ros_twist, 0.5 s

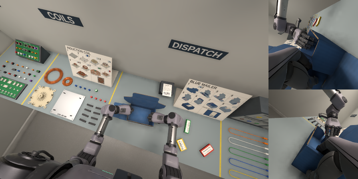R 325 -110 887, -3 20 -98, -5 98 20, 20, tips 16 33 123, 22 68 125, 5 69 125, -13 69 121, -32 67 110. L 359 98 897, 47 -20 -86, 1 97 -23, 0, tips 14 -42 123, 21 -54 126, 5 -54 124, -12 -43 56, -28 -40 51. Base. Camera 214 16 1788, 35 10 -93, 28 -96 0

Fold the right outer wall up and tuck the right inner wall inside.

right_twist: {linear: {x: -0.002, y: -0.002, z: 0.002}, angular: {x: 0.26, y: 0.02, z: -0.01}}
right_gripper: {position: 0.000}
right_thumb: {thumb_x: 0.000, thumb_y: 0.007, thumb_z: -0.005}
right_index: {index_x: -0.001, index_y: -0.007, index_z: -0.001}
right_middle: {middle_x: 0.000, middle_y: -0.002, middle_z: 0.000}
right_ring: {ring_x: 0.001, ring_y: -0.005, ring_z: -0.001}
right_little: {little_x: -0.001, little_y: -0.001, little_z: 0.001}
left_twist: {linear: {x: 0.000, y: 0.000, z: 0.000}, angular: {x: 0.00, y: 0.00, z: 0.00}}
left_gripper: {position: 0.000}
left_thumb: {thumb_x: 0.000, thumb_y: 0.000, thumb_z: 0.000}
left_index: {index_x: 0.000, index_y: 0.000, index_z: 0.000}
left_middle: {middle_x: 0.000, middle_y: 0.000, middle_z: 0.000}
left_ring: {ring_x: 0.000, ring_y: 0.000, ring_z: 0.000}
left_little: {little_x: 0.000, little_y: 0.000, little_z: 0.000}
cmd_vel: {linear: {x: 0.000, y: 0.000}, angular: {z: 0.000}}
